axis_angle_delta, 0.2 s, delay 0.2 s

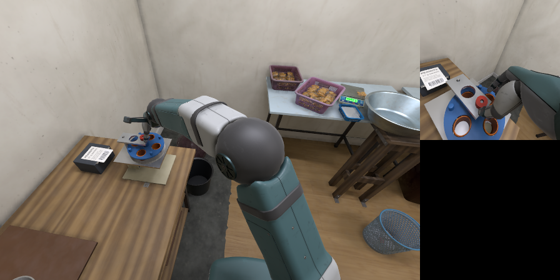R 497 540 212, -14 37 -92, 93 36 0, 26, tips 12 17 125, 15 72 126, 6 44 74. Base. Camera 19 186 729, 68 12 -72, 18 -98 0

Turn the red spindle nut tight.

position: -0.9 2.4 -0.1; rotation: -0.32 -0.20 0.93 2.7; gripper: 1.6; thumb: 0.9 1.1 0.0; index: 0.0 0.0 0.0; middle: 0.0 -0.1 0.0
base: 0.0 0.0 0.0
